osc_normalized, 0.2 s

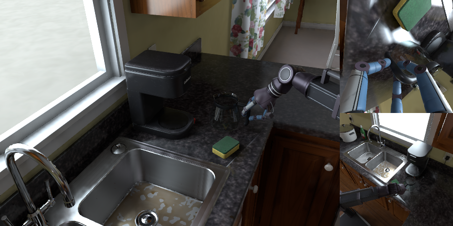R 440 629 1019, 3 58 -81, 5 81 58, 12, tips 0 -23 145, 7 6 145, -8 6 146. Camera -589 401 1705, 73 41 -55, 46 -89 -6

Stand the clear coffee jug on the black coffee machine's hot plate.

[-0.002, -0.007, 0.115, 0.016, -0.003, 0.001, 0.83, 0.000, 0.000, 0.000, 0.006, 0.000, 0.007, 0.000, 0.000, 0.000]
